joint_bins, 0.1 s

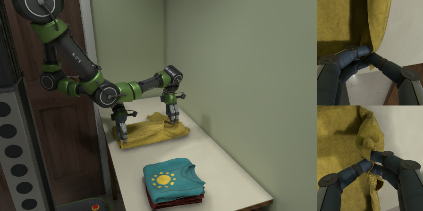R joints -16 22 75 21 -92 105, 583 -80 88, 1 -32 -95, 6 -95 32, 0, tips 0 -6 141, 12 6 144, -12 6 144. L joints -36 -13 100 59 -54 107, 330 -107 45, 2 -40 -91, 6 -91 40, 0, tips 0 4 142, 12 -8 145, -12 -7 145. Torso joints 706. Base. Camera 168 -1101 649, 29 87 -40, 94 -33 -2

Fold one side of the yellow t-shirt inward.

122 132 120 122 132 131 0 128 128 128 128 128 128 128 128 128 133 125 126 141 127 114 0 128 128 128 128 128 128 128 128 128 128 128 128 128
